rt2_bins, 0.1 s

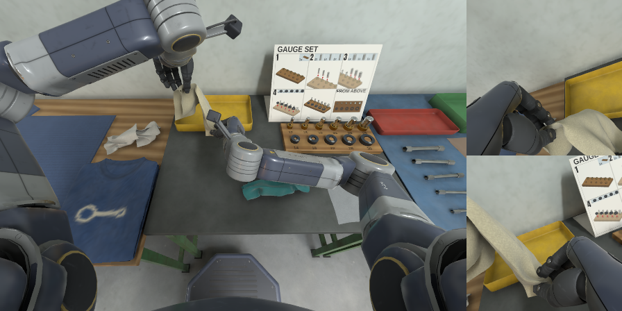R 506 59 159, 44 65 -61, 84 -54 3, 0, tips 16 39 125, 24 51 126, 4 49 126, -12 47 122, -28 49 109. L 530 127 305, 12 8 -99, -90 -41 -14, 0, tips 16 -36 125, 22 -50 126, 3 -51 125, -13 -47 122, -28 -49 109. Base. Head 0 54. Camera 107 0 582, 58 0 -82, 0 -100 0

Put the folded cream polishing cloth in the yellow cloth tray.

0 130 124 127 120 128 134 255 128 128 128 128 128 128 128 128 128 128 128 128 128 128 128 129 131 124 128 128 122 255 128 128 128 128 128 128 128 128 128 128 128 128 128 128 128 128 128 128 128 128
